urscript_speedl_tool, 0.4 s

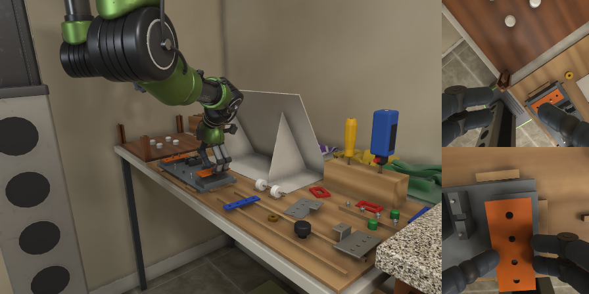R -38 308 825, -1 100 2, 57 2 -82, 28, tips 0 -23 130, 12 22 131, -12 23 131. L -275 102 1164, 0 100 0, 99 0 -12, 40, tips 0 29 129, 12 -28 131, -12 -28 131. Base. Camera 366, -1 28 96, 100 5 0

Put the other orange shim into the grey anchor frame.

speedl(in_tool([0.001, 0.000, 0.014, -0.01, 0.02, 0.00]), a=5) # right
rq_move(228) # right
set_thumb([0.000, 0.000, 0.000]) # right
set_index([0.000, 0.000, 0.000]) # right
set_middle([0.000, 0.000, 0.000]) # right
speedl(in_tool([0.000, 0.000, 0.000, 0.00, 0.00, 0.00]), a=5) # left
rq_move(175) # left
set_thumb([0.000, 0.000, 0.000]) # left
set_index([0.000, 0.000, 0.000]) # left
set_middle([0.000, 0.000, 0.000]) # left
set_base([0.000, 0.000, 0.000])
